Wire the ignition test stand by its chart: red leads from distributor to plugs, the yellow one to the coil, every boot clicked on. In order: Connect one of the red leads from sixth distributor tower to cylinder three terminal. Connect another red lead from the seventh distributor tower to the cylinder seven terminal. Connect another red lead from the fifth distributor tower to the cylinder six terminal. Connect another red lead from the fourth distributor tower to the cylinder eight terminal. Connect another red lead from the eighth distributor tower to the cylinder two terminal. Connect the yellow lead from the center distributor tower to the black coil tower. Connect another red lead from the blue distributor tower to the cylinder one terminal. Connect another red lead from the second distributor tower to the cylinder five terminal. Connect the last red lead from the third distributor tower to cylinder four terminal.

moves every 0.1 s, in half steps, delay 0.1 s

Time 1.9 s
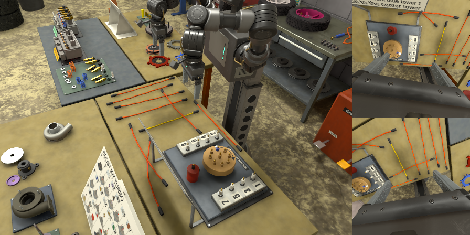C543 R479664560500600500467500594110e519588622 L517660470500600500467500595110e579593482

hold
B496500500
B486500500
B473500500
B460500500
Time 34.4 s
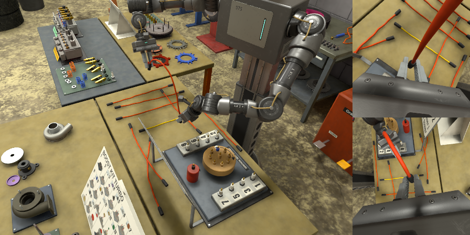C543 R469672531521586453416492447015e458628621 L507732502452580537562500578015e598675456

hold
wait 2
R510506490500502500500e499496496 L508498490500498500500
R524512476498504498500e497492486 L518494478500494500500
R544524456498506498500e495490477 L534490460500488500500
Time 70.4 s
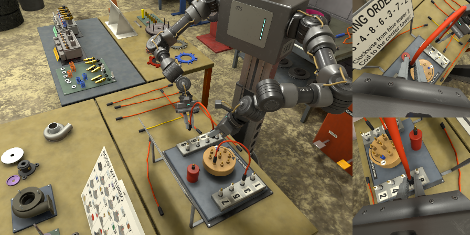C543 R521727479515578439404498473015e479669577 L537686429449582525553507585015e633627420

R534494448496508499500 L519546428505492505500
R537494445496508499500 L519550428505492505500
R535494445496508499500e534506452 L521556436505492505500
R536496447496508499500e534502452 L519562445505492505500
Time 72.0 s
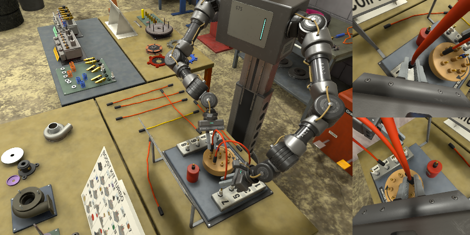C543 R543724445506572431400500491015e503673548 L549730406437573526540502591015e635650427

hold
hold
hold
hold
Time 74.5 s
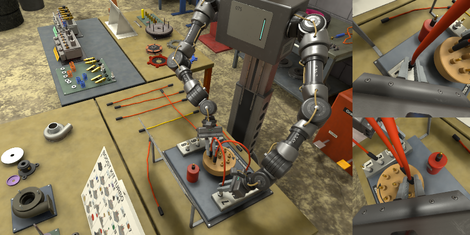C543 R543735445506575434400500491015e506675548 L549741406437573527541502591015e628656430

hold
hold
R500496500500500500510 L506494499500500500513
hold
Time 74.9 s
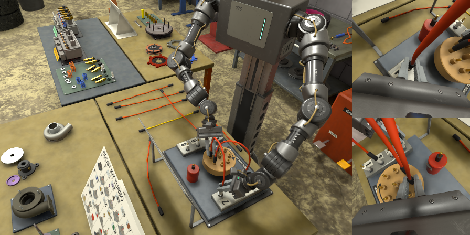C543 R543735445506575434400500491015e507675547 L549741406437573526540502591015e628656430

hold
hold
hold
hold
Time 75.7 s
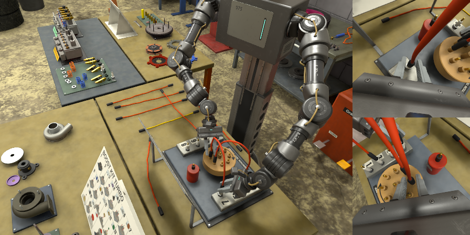C543 R543735445506575434400500491025e507675547 L550741405437573526540502591028e628656430

hold
hold
hold
R500490510 L508492498
R498480519e480496511 L515484495
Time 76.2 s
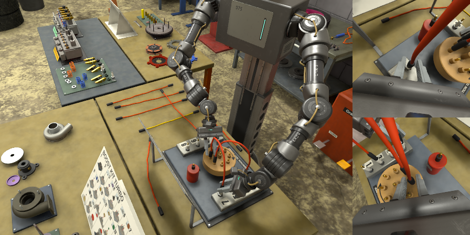C543 R543735445506575434400500491025e507675547 L549741406437573526540502591028e628656430

R493468534500500502500e465494520 L526472488
R488462548501498504500 L536462486e549470481
R468470558501492512500 L547460481
R448484563502488520500 L549466481
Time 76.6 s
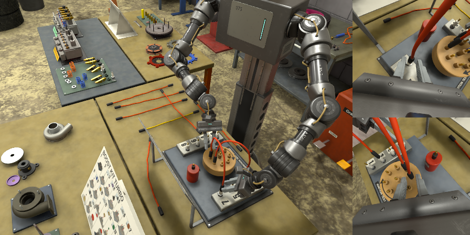C543 R542729451506575434400499491025e501674551 L554736404437573526540502592028e635652427

R432500564502484526500 L542480485
R426510563503480530500 L526488488
R418516565505478532500e439472550 L513496493
R415516568505478534500e439466550
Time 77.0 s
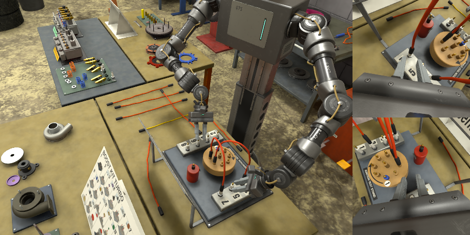C543 R528728466499576435405480478025e486670564 L563731400437573526540502591028e643648425

R413514570505478534500e442466554
R415514570508478535500e449470556
R415514568508478535500e455468555
R415516568509478533500e457468556
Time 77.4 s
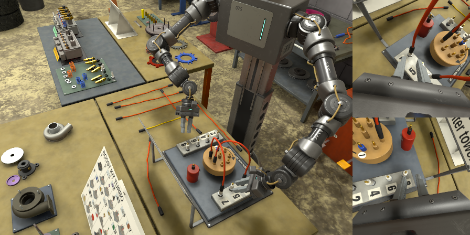C543 R513731478491578437415462464025e477665572 L563731400437573526540502591028e643648425

R415516570509478533500e459468558
R413516570509478533500e464468559
R415516570511478532500
R415514570513478532531
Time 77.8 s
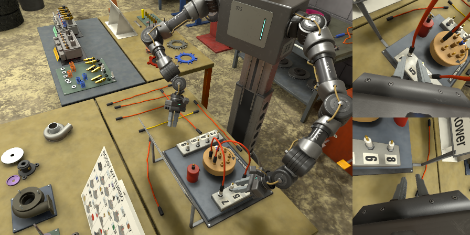C543 R495734492482578440433446449025e469658584 L563731400437573526540502591028e643648425

R418514567513480530500
R420514565512480528500
R418514565512480528500e482472549
R416514567513478530500e484470547
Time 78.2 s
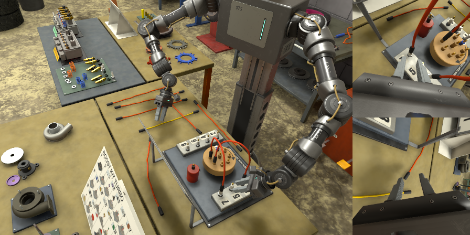C543 R476737507473579444456439434055e464651598 L563731400437573526540502591028e643648425

R415514570515478530500
R413514570517478529500
R415514570517480529500
R415516570517480529500e494480538
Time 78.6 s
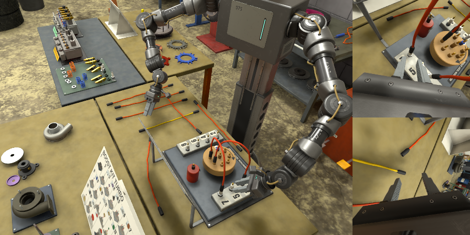C543 R461740519467578447477439424056e462647605 L563731400437573526540502591028e643648425

R417514569519478529500e495482532
R415514570519478529500e495480532
R415514572520480526500
R413514570520480526500
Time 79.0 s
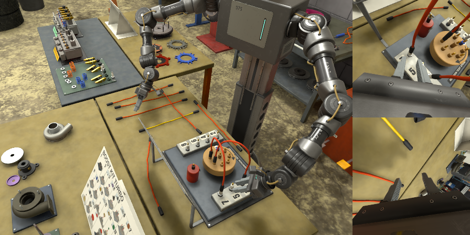C543 R444743534459577452501447415056e460644613 L563731400437573526540502591028e643648425

R415514570520480526500
R417514569522480526500e506504529
R419514569522480526500
R422512564522482524500
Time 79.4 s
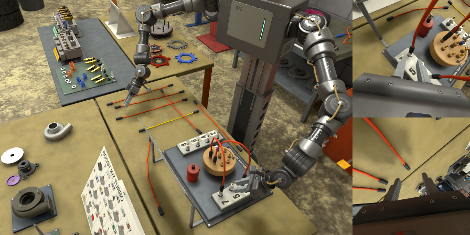C543 R427746548451576456522462410056e461642618 L563731400437573526540502591028e643648425

R420514567522482524500e506510517
R418512567524482524500e507514513
R419514569524482524500e505514503
R421510562523482522500e506516499
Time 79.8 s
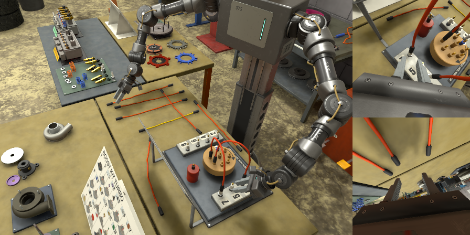C543 R410749562444573461539482410056e462645622 L563731400437573526540502591028e643648425

R441510550518486517500e509518504
R459506536513492512500e507516503
R481502516
hold
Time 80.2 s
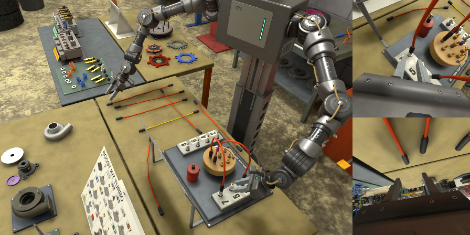C543 R398751572439571465549499413056e463648622 L563731400437573526540502591028e643648425

R500498500500500500500
hold
hold
R500514500500500500476
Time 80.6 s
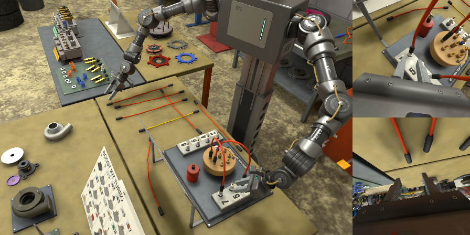C543 R397751573439571465550500413056e463648622 L563731400437573526540502591028e643648425

R502528498
R503544495500500502500
R503552495
R503550497
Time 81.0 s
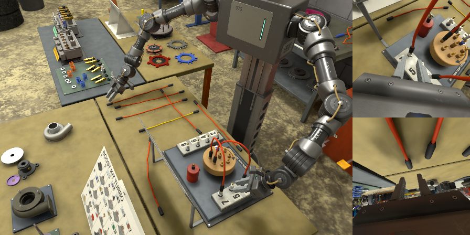C543 R397757572439571465550500413032e465653619 L563731400437573526540502591028e643648425

R502542500
R500530500
R500522500
R502512500
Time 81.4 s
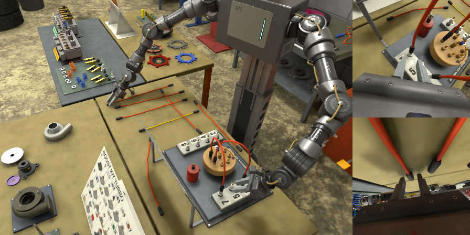C543 R397765572438571465550500413032e469662614 L563731400437573526540502591028e643648425

hold
R500502502
R500502502500500500468
hold
hold
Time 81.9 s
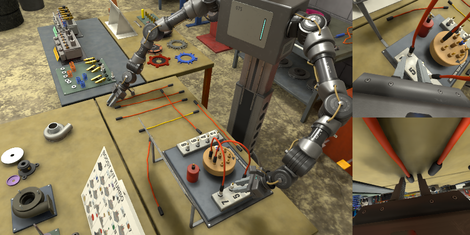C543 R397766572438570465550500413032e470664613 L563731400437573526540502591028e643648425

hold
hold
hold
hold
hold
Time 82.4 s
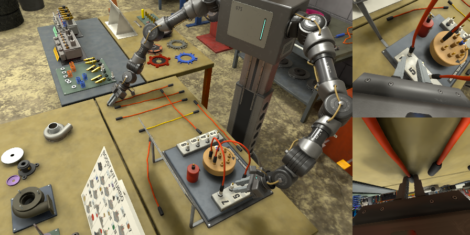C543 R397766572438570465550500413015e470664613 L563731400437573526540502591028e643648425

R502496500 L513490501
R505490497500502498500 L527478500500504498500
R511476494497502497500 L547462500500506498500
R518464490494504493500 L561450505500508498500
R527452484491508488500 L577440516499508496500
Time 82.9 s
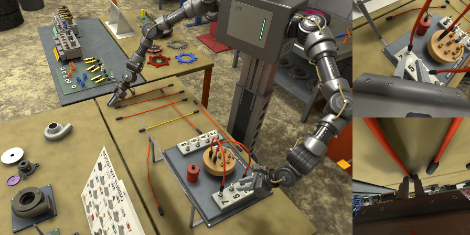C543 R398764571439571465549499413015e468661615 L568727400438574528542502591028e648645424

R536442478488510482500 L580434528500508498500
R544432476485514477500 L576438549502506498500
R549422473483518471500 L567446571
R556412467480522465500e486424546 L551456591
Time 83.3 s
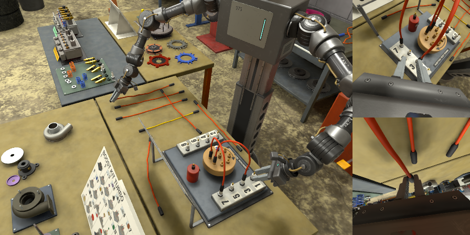C543 R405753567444575464542487410015e464649623 L583715405441575530546501589028e667637425

R564404464479526460500e489426543 L534464601500500500500
R570402462478528456500e492432537 L513476606
R571402460477532452500 L494488604500502498500
R571402460479534449500 L472498604502504498500
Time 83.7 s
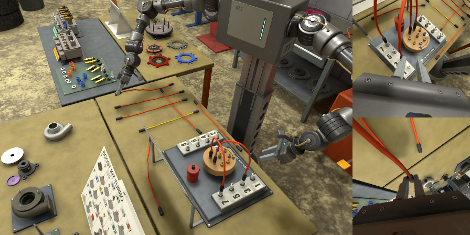C543 R418734560458582461520466408015e462634632 L591707425441575530546501589028e684631430

R571402458481536449500 L453504602502506498500e474516491
R573404457485536448500 L438512600502508498500e450530484
R575404457488536447500 L426516592500508498500e432536480
R576404457490536447500 L422518585500508498500
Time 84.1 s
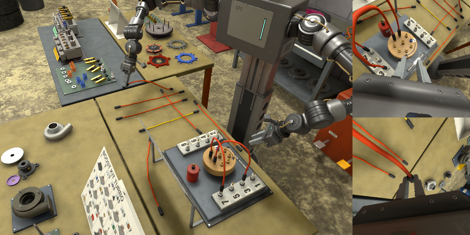C543 R432714552477587456483452414015e461625636 L583708446444576532549500587028e680634429

R578404456492538446500 L421518579500506498540
R580408456497538447500 L419518577500506498540
R580410456499536449500 L417520580500508498540
R575418457500532453500 L413520578500508498540
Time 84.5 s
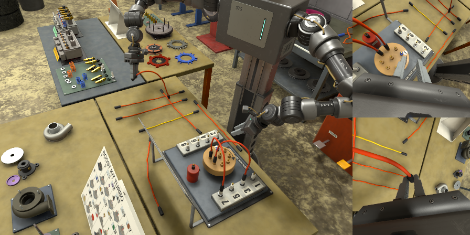C543 R448695544497589455446460426015e460618634 L567712462447577534553499585034e663644426

R569424460501528457500 L410522577500506498540
R560436464502524463500e492474475 L410522577500506498537e384538513
R553444470501520469500 L412520577500506498500e384532521
R544458476501516477500 L417518571500506498500e391528526
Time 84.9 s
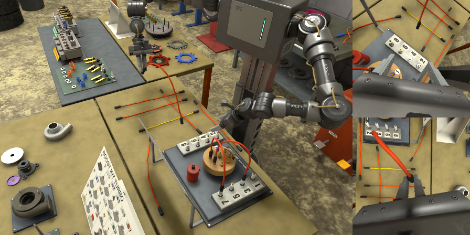C543 R462680536513588454424479439015e458613629 L549716478449578537558499582092e640653427

R535466482502512481500 L426518565e404524529
R526478488501506487500 L443514549500504498500e428518526
R516484490500504492500 L460508533e449512521
L481504516e476506511
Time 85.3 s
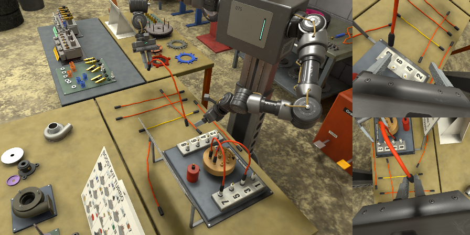C543 R469673532521586454416491446015e458610625 L532720492452579539561498579100e618658434

R503496497
hold
hold
L500500500
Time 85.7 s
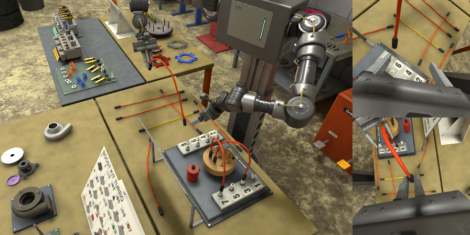C543 R470672532521586454416492446015e458610625 L531720493452579539561498579100e617659434

hold
hold
hold
hold
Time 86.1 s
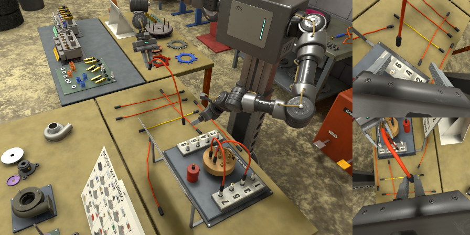C543 R470672532521586454416492446015e458610625 L531720493452579539561498579100e617659434

hold
hold
L502498498
hold
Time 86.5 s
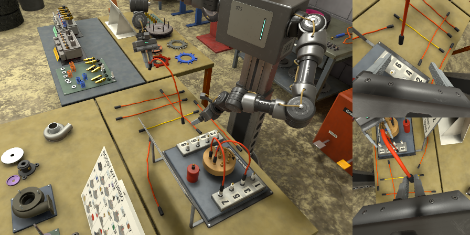C543 R470672532521586454416492446015e458610625 L531720493452579539561498579100e617659434

hold
hold
hold
hold
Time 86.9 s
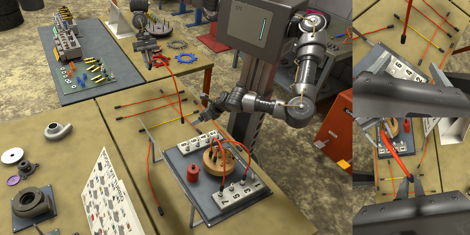C543 R470672532521586454416492446015e458610625 L531720493452579539561498579100e617659434

hold
hold
hold
hold
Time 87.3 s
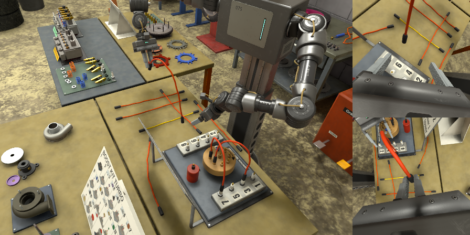C543 R470672532521586454416492446015e458610625 L531720493452579539561498579100e617659434

hold
hold
hold
hold
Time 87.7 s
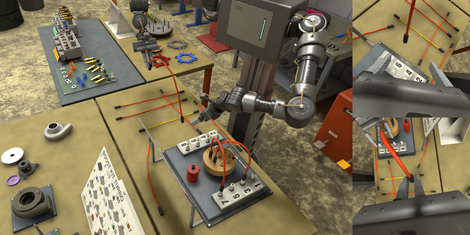C543 R470672532521586454416492446015e458610625 L531720493452579539561498579100e617659434

hold
hold
hold
hold
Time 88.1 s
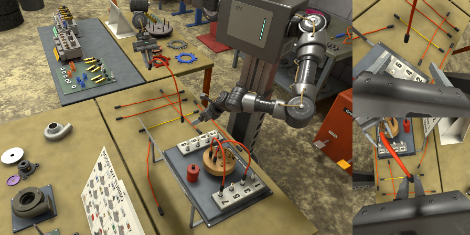C543 R470672532521586454416492446015e458610625 L531720493452579539561498579100e617659434

hold
hold
hold
hold
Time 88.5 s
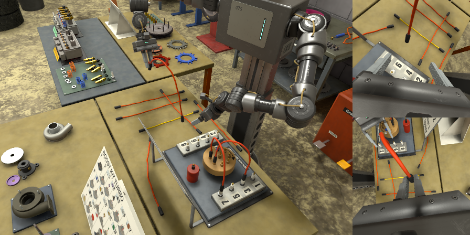C543 R470672532521586454416492446015e458610625 L531720493452579539561498579100e617659434

hold
hold
hold
hold
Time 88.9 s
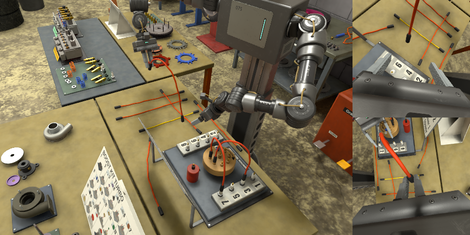C543 R470672532521586454416492446015e458610625 L531720493452579539561498579100e617659434

hold
hold
hold
hold
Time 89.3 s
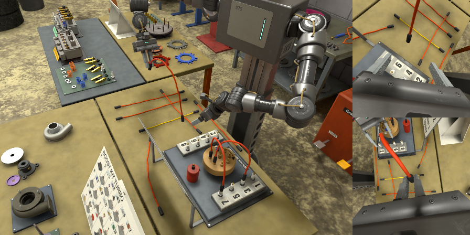C543 R470672532521586454416492446015e458610625 L531720493452579539561498579100e617659434

hold
hold
hold
hold
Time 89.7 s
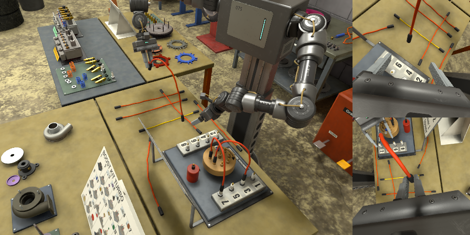C543 R470672532521586454416492446015e458610625 L531720493452579539561498579100e617659434

L491510504500500500460
L475522509498502500460
L457538518496504499460
L442548523495504497460
L438548526495502497473
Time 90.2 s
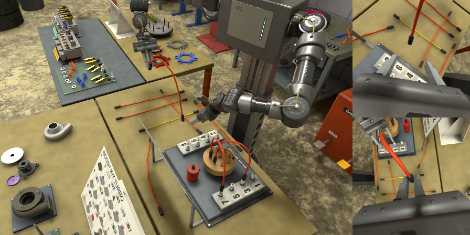C543 R470672531521586454416492446015e458610625 L527724495453579538562499579067e612661437

L441536529495502497500
L448520532
L456508532
L469502525
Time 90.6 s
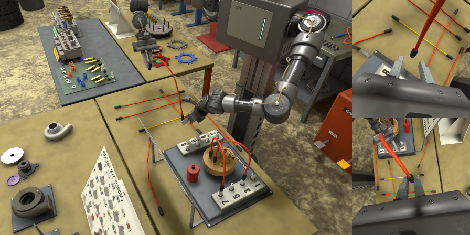C543 R470672532521586454416492446015e458610625 L514732501455581537563499577040e599664446

L478502519
L488500511
hold
hold
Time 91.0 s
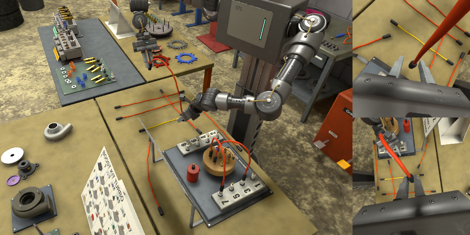C543 R470672532521586453416492446015e458610625 L509732505455581537563500577040e594665450

L502500498500500502460
hold
L500500500500500500500
hold
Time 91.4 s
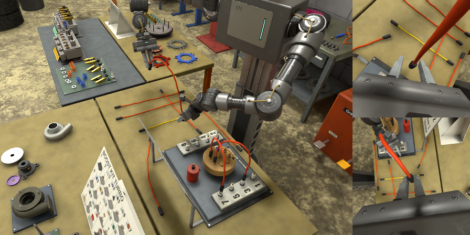C543 R470672532521586454416492446015e458610625 L509732504455581537563500577040e594665450

hold
hold
hold
hold
R510508492500504500500 L510498492500494500500
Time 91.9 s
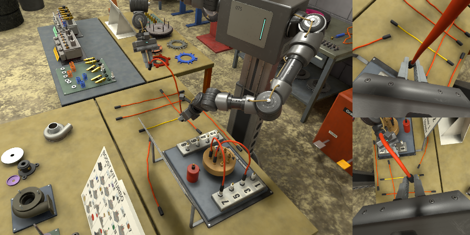C543 R470672532521586454416492446015e458610625 L509732505455581537563500577015e594665450

R522516481498508500500 L522496481498488498500e522498481
R539530465498512498500 L537494465498480498500e541500471
R551538452496516499500 L547492453498474498500e554502466
R558544446496520499500 L555492445498470498500e566504465
